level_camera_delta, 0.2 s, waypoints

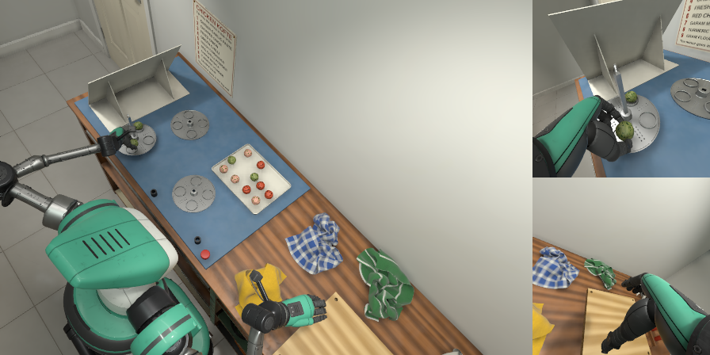R 237 1049 202, 23 97 6, 93 -24 28, 96, tips 15 -12 123, 21 106 124, 4 106 125, -13 107 122, -28 104 102. L -391 1265 882, 38 90 22, 51 0 -86, 19, tips 15 -23 124, 16 -69 125, 7 -45 63, -10 -43 56, -22 -42 51. Base. Camera 1354, 11 85 51, 99 -13 0

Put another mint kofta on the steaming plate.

R500500500t500500500 L486501502499497501485t501490498i501510498m500500500r499501501l500500500 B500500500
